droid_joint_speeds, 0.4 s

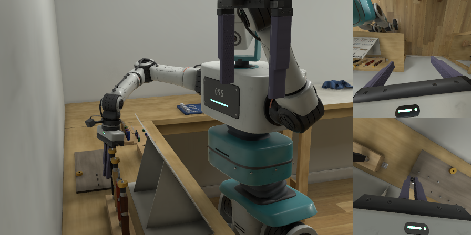R joints 100 68 -111 118 82 -71 -138, 423 -311 55, 13 2 -99, 15 -99 0, 13. L joints 150 4 112 46 29 115 128, 383 485 508, 0 0 -100, 0 100 0, 128. Torso joints 388. Base. Camera 770 1033 635, -41 -87 -27, -90 43 -2

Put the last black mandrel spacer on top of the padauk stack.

[0.44, -0.24, 0.17, 0.04, 0.43, -0.40, 0.33, 1.00, 0.00, 0.00, 0.00, 0.00, 0.00, 0.00, 0.00, 0.00, -0.001, 0.000, 0.000, 0.000]
